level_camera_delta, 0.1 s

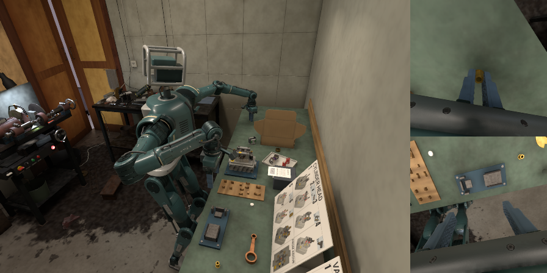R 0 599 700, -1 100 1, -29 1 -96, 80. L 325 849 1682, 1 100 -1, -29 1 96, 13. Base. Camera 882, -3 51 86, 100 6 0

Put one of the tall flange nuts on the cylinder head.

R500500500500500500500 L491456471500496500487 B500500500
